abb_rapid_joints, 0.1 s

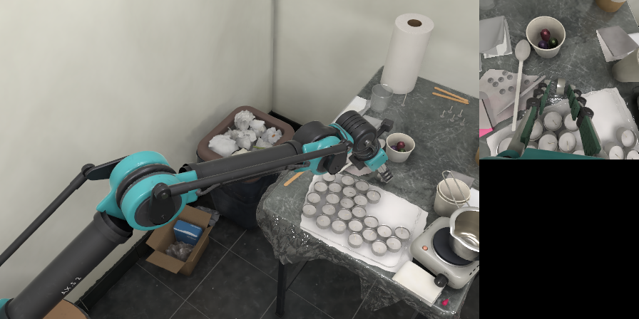R joints 23 58 106 -1 59 2, 1122 -423 43, 47 -21 -86, -41 -91 0, 36. Camera 292 -620 993, 51 42 -75, 60 -80 -4
MoveAbsJ [22.6,58.1,106.5,-0.7,59.0,1.7], vmax, fine, tool0;
g_MoveTo 36.0;

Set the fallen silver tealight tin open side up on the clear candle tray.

MoveAbsJ [22.6,58.4,106.6,-0.7,59.1,1.7], vmax, fine, tool0;
